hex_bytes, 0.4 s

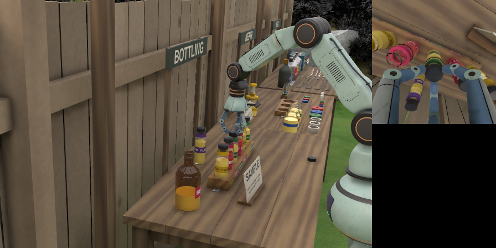R 226 565 1757, 0 100 -1, -45 0 -89, 39, tips 0 -28 144, 23 14 144, -24 14 145. Base. Camera 743, 1 30 96, 100 -4 0

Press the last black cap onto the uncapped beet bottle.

A4756B738800800800AE28007D681483481C8157CC81E816800800800
